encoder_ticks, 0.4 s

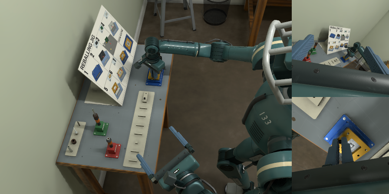R joints 44 35 -26 70 45 -101 134, 539 -371 48, 1 1 -100, 81 -58 0, 7. L joints 34 29 16 134 -101 80 16, 425 191 446, 66 -75 -7, -70 -65 30, 110. Torso joints 406. Base. Camera 325 569 1240, 16 -55 -82, -98 -16 -9
2548,2451,1748,2841,2558,896,3570,7,2438,2381,2228,3570,903,2957,2231,110,406,0,0,2048

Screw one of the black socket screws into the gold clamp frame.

2545,2450,1752,2846,2550,896,3598,22,2438,2381,2228,3570,903,2957,2231,110,406,0,0,2048
